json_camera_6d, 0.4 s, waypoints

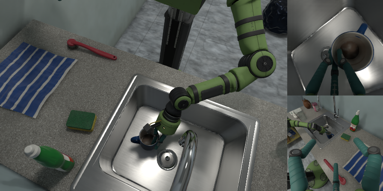R -258 -306 527, 39 92 8, -69 35 -63, 102. L 51 196 733, -32 81 49, -84 -48 25, 12. Camera 1572, 1 -46 -89
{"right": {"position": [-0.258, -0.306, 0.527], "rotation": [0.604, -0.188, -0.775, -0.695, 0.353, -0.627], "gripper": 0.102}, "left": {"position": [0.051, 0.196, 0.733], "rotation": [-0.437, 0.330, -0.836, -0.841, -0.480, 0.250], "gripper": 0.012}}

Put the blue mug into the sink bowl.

{"right": {"position": [-0.258, -0.306, 0.527], "rotation": [0.604, -0.189, -0.775, -0.695, 0.353, -0.627], "gripper": 0.102}, "left": {"position": [0.052, 0.207, 0.755], "rotation": [-0.436, 0.330, -0.838, -0.841, -0.481, 0.248], "gripper": 0.001}}
